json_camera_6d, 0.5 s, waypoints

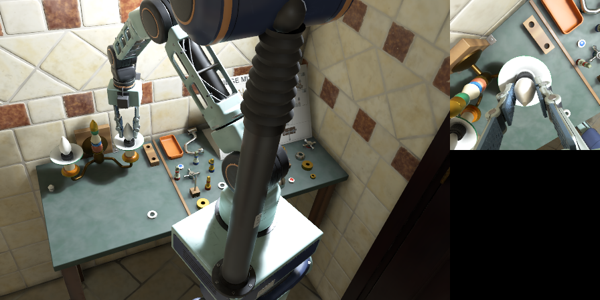R -319 -62 1322, -10 74 67, 99 5 8, 33. Base. Camera 1049, 9 -74 -67
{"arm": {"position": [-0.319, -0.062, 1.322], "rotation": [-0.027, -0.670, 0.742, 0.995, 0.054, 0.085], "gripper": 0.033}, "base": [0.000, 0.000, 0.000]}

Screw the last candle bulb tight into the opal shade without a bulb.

{"arm": {"position": [-0.319, -0.061, 1.323], "rotation": [0.901, -0.223, 0.373, 0.425, 0.636, -0.644], "gripper": 0.030}, "base": [0.000, 0.000, 0.000]}
